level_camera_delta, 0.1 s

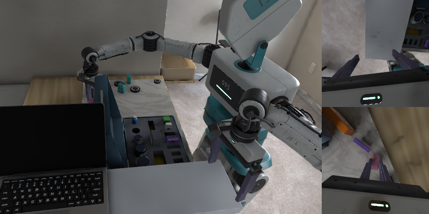R -261 832 1086, 0 100 0, -92 0 40, 25. L 245 602 485, 0 100 0, -41 0 91, 128. Base. Camera 1749, 6 61 79, 100 -10 0

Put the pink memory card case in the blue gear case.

R500500500500500500475 L500500500 B500500500
